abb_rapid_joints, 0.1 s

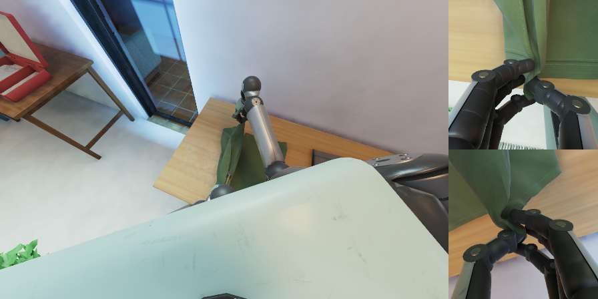R joints 18 3 1 94 10 -104 -46, 589 -276 157, 14 -1 -99, 81 58 11, 0, tips 0 -6 143, 23 -7 142, 0 9 148, -23 -11 140. L joints 15 17 -85 122 14 -106 120, 241 -43 120, 21 0 -98, -65 -74 -14, 0, tips 0 12 142, 23 4 143, 0 -5 148, -23 13 140. Torso joints 884. Base. Head -18 62. Camera 118 -20 795, 44 -14 -88, -31 -95 0
T_ROB_R: MoveAbsJ [18.4,3.0,1.0,93.7,9.7,-104.2,-46.4], vmax, fine, tool0;
T_ROB_R: g_MoveTo 0.0;
T_ROB_R: Set_thumb [0.0,-5.9,142.9];
T_ROB_R: Set_index [23.0,-6.6,142.3];
T_ROB_R: Set_middle [0.0,9.2,148.5];
T_ROB_R: Set_ring [-23.0,-10.8,140.4];
T_ROB_L: MoveAbsJ [14.5,17.0,-84.9,122.3,13.9,-105.9,119.8], vmax, fine, tool0;
T_ROB_L: g_MoveTo 0.0;
T_ROB_L: Set_thumb [0.0,12.1,142.5];
T_ROB_L: Set_index [23.0,4.2,143.5];
T_ROB_L: Set_middle [0.0,-5.1,148.2];
T_ROB_L: Set_ring [-23.0,12.7,140.0];
Set_torso [884.0];
Set_base [0.0,0.0,0.0];
Set_head [-17.9,62.0];

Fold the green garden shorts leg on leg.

T_ROB_R: MoveAbsJ [18.8,3.0,0.5,93.0,9.7,-104.0,-46.1], vmax, fine, tool0;
T_ROB_R: Set_thumb [0.0,14.3,130.1];
T_ROB_R: Set_index [23.0,-10.6,139.7];
T_ROB_R: Set_middle [0.0,-12.8,138.5];
T_ROB_R: Set_ring [-23.0,-11.0,139.5];
T_ROB_L: MoveAbsJ [14.1,17.4,-84.1,122.5,14.1,-105.6,118.9], vmax, fine, tool0;
T_ROB_L: Set_thumb [0.0,-6.5,132.2];
T_ROB_L: Set_index [23.0,10.6,140.0];
T_ROB_L: Set_middle [0.0,14.3,138.7];
T_ROB_L: Set_ring [-23.0,13.1,139.8];
Set_base [-32.5,-36.1,-3.4];
